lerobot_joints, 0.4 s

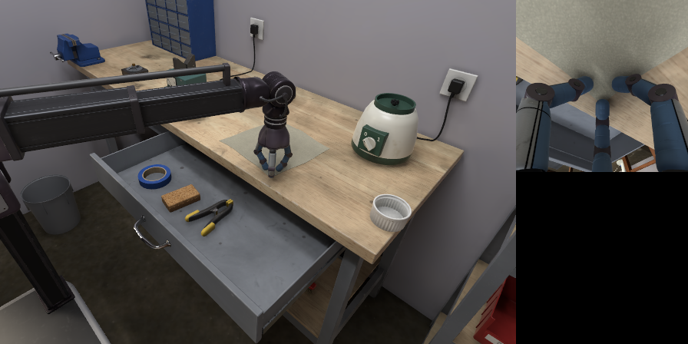R joints -67 206 206 0 -90 58, 383 781 167, 0 0 -100, 99 15 0, 26, tips 0 -20 146, 18 11 146, -18 11 146. Torso joints 638. Camera 863 206 727, -54 58 -61, 72 70 3
{"j1.pos": -66.8, "j2.pos": 205.6, "j3.pos": 205.6, "j4.pos": 0.2, "j5.pos": -90.1, "j6.pos": 58.1, "grip.pos": 18, "thumb_x.pos": 0.0, "thumb_y.pos": -20.2, "thumb_z.pos": 145.5, "index_x.pos": 18.0, "index_y.pos": 11.5, "index_z.pos": 145.5, "middle_x.pos": -18.0, "middle_y.pos": 11.2, "middle_z.pos": 145.7, "t1.pos": 638.1}

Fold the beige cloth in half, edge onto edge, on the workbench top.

{"j1.pos": -66.8, "j2.pos": 205.3, "j3.pos": 205.3, "j4.pos": 0.0, "j5.pos": -90.2, "j6.pos": 58.2, "grip.pos": 15, "thumb_x.pos": 0.0, "thumb_y.pos": -17.3, "thumb_z.pos": 147.2, "index_x.pos": 15.2, "index_y.pos": 8.6, "index_z.pos": 147.0, "middle_x.pos": -14.5, "middle_y.pos": 8.5, "middle_z.pos": 147.2, "t1.pos": 641.0}
